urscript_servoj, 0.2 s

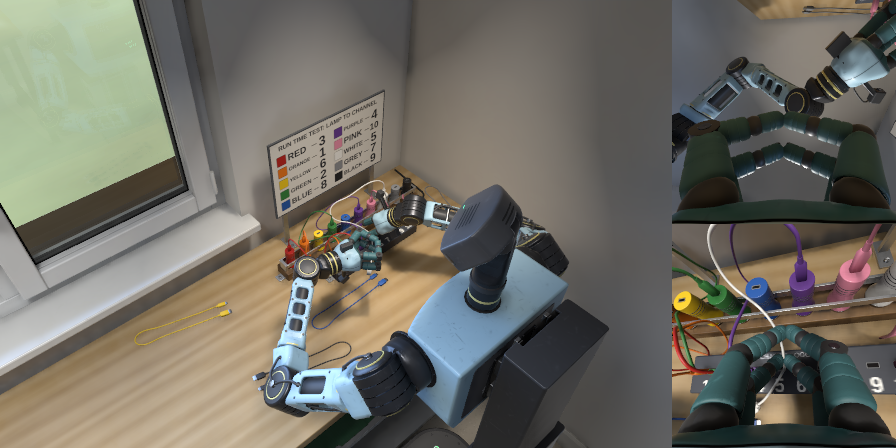R joints 34 44 -42 105 33 -64 139, 595 -208 81, 66 12 -74, -3 -98 -19, 0, tips 19 -3 132, 19 8 133, -19 6 132, -19 -6 132. L joints 42 24 -51 92 125 -55 -164, 431 -101 219, -20 -98 -3, 98 -20 0, 0, tips 19 6 108, 19 -7 109, -19 -7 108, -19 6 108. Torso joints 678. Base. Camera -286 624 1294, 56 -44 -70, -64 -77 -2
servoj([0.5912, 0.7762, -0.7249, 1.8401, 0.5755, -1.1247, 2.4331]) # right
rq_move(255) # right
set_thumb([0.019, -0.003, 0.132]) # right
set_index([0.019, 0.008, 0.133]) # right
set_middle([-0.019, 0.006, 0.132]) # right
set_ring([-0.019, -0.006, 0.132]) # right
servoj([0.7257, 0.4171, -0.8965, 1.6094, 2.1903, -0.9528, -2.8691]) # left
rq_move(255) # left
set_thumb([0.019, 0.006, 0.108]) # left
set_index([0.019, -0.007, 0.109]) # left
set_middle([-0.019, -0.007, 0.108]) # left
set_ring([-0.019, 0.006, 0.108]) # left
set_torso([0.678])
set_base([0.000, 0.000, 0.0000])

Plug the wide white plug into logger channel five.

servoj([0.5918, 0.7768, -0.7243, 1.8415, 0.5766, -1.1264, 2.4333]) # right
set_thumb([0.019, 0.009, 0.126]) # right
set_index([0.019, -0.011, 0.124]) # right
set_middle([-0.019, -0.010, 0.124]) # right
set_ring([-0.019, 0.010, 0.125]) # right
servoj([0.7281, 0.4183, -0.8947, 1.6075, 2.1913, -0.9559, -2.8695]) # left
rq_move(254) # left
set_thumb([0.019, 0.005, 0.108]) # left
set_index([0.019, -0.006, 0.108]) # left
set_middle([-0.019, -0.006, 0.107]) # left
set_ring([-0.019, 0.005, 0.107]) # left
set_base([0.000, 0.000, 0.0002])
